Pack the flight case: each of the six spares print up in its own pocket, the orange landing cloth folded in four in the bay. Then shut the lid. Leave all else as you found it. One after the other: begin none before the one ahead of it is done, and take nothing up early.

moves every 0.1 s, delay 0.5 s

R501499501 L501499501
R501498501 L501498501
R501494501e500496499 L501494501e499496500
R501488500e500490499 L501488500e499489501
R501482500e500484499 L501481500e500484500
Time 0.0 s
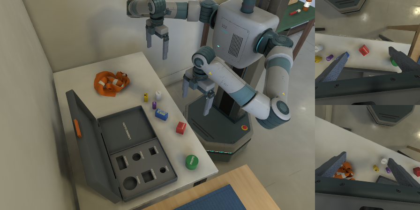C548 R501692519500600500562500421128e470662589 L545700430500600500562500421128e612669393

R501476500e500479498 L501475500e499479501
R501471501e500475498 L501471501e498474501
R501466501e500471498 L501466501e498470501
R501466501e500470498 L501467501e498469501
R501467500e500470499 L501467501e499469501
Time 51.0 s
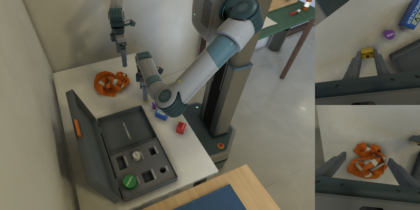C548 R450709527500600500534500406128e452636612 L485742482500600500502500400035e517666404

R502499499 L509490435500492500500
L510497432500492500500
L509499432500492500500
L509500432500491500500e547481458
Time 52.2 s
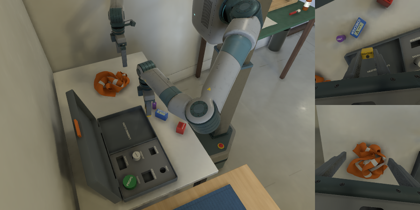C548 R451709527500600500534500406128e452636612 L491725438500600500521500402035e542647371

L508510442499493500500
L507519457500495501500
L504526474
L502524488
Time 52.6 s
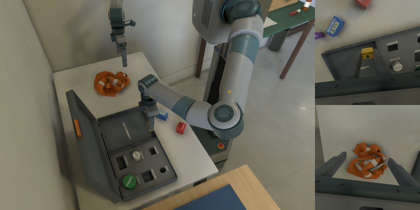C548 R451709527500600500534500406128e452636612 L494725416500600501530501404035e558641362

L501515497499499500500
hold
hold
hold
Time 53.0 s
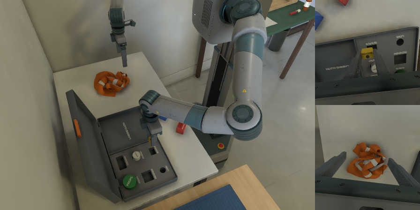C548 R451709527500600500534500406128e452636612 L496728396500600501538501407035e569637359

hold
hold
L501499502
L500499502
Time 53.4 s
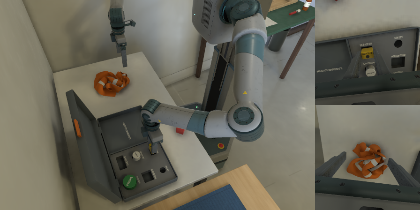C548 R451709527500600500534500406128e452636612 L496734393500600500539500408035e570639359

hold
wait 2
L501499501
L500500501500501500500
L500502502
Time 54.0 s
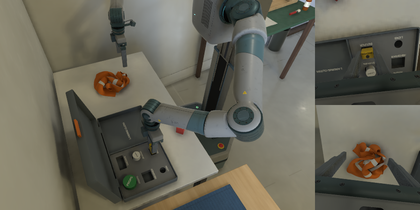C548 R451709527500600500534500406128e452636612 L496734393500600500539500408035e570639359

L500503502
L500504501500501500500
L500505501
L501506500
L501506501
L501506501
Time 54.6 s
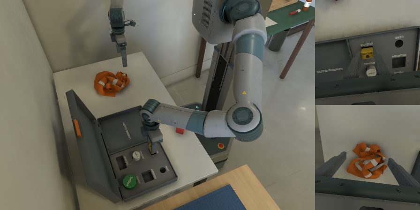C548 R451709527500600500534500406128e452636612 L496735393500600500538500408035e569640359

L500506501
L500507501
L500507501
L501507501
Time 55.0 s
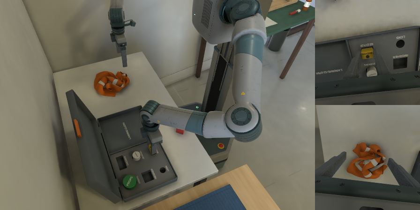C548 R451709527500600500534500406128e452636612 L496737393500600500538500407035e569640360

L501505501
hold
hold
hold
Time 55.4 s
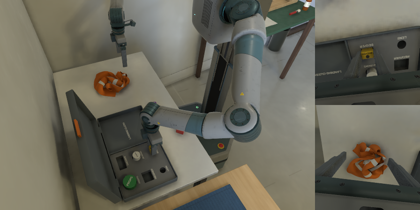C548 R451709527500600500534500406128e452636612 L496739394500600500538500407035e569642360

L501500500500500500540
L501500500500500500540
L501500500500500500540
L500499501500500500513
hold
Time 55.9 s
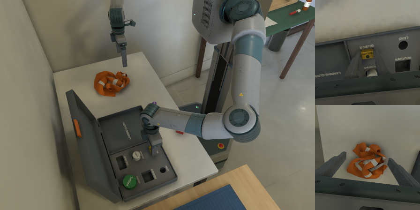C548 R451709527500600500534500406128e452636612 L496741394500600500538500407035e568643360

hold
L501493501
L501482501e499490497
L502469506500498500500
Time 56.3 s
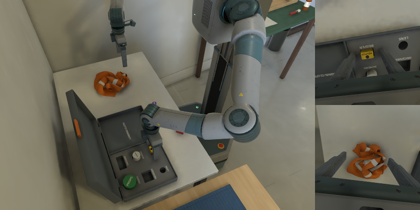C548 R451709527500600500534500406128e452636612 L496741393500600500538500407080e568643360

L504461519500493500500
L508463537500488500500
L512475553500483500500
L514487563500480500500
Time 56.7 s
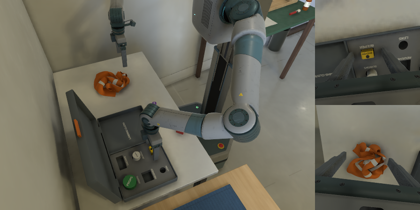C548 R451709527500600500534500406128e452636612 L496740394500600500538500407084e568643361

L515496569500477499500
L515498570500477500500e470524516
L515499571500476500500
L515500570500477500500
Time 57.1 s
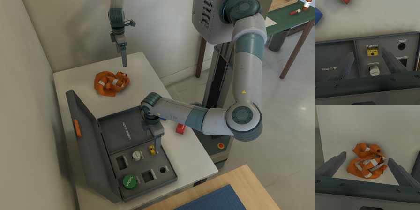C548 R451709527500600500534500406128e452636612 L497729400500600500545500411084e569639359

L516501570501477500500
L514505563501479500500
L511510549501483500500
L508512533500489499500
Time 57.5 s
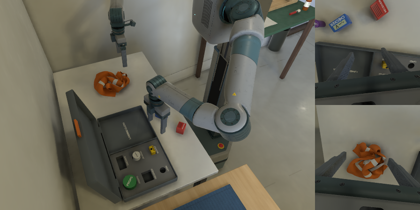C548 R451709527500600500534500406128e452636612 L502727422500600500566500425084e562644363

L505509517
L502504507500498500500
hold
hold
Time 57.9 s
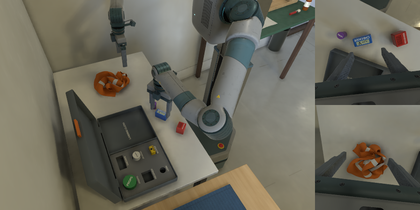C548 R451709527500600500534500406128e452636612 L506728444500600500583500444084e552655371

hold
hold
hold
L502511500500501500516
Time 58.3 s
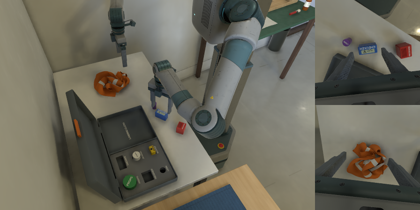C548 R451709527500600500534500406128e452636612 L507731450500600500587500450084e548662376

L502522499e504506502
L502531499e506509503
L501530499
L501521500
hold
L501503500
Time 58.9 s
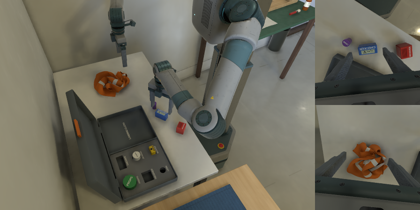C548 R451709527500600500534500406128e452636612 L508733450500600500586500450100e548662376

hold
hold
hold
hold
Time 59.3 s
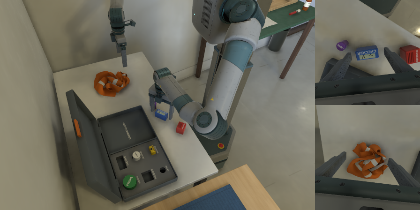C548 R451709527500600500534500406128e452636612 L508742450500600500586500449100e550665377

L501499501500500500460
L501499501500500500460
L501499501500500500460
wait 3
L500499500500500500460
L500500500500500500490
L500497500500500500490
